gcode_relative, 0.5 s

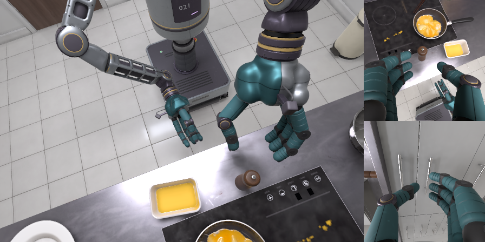R 733 -199 237, 98 10 -15, -14 -11 -98, 29, tips 0 -30 232, 37 27 235, 0 27 235, -37 27 235. L 930 -81 667, 51 -26 -82, -37 -93 6, 80, tips 0 55 232, 37 -52 235, 0 -52 235, -37 -52 235. Camera 1019 -266 1223, -37 4 -93, 34 94 -9

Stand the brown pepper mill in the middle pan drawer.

T1 G91 G1 X30.4 Y5.1 Z-9.6 A3.9 B2.4 C-1.7 S30.3
T2 G91 G1 X13.3 Y-7.2 Z-15.9 A1.8 B-1.9 C3.6 S79.7
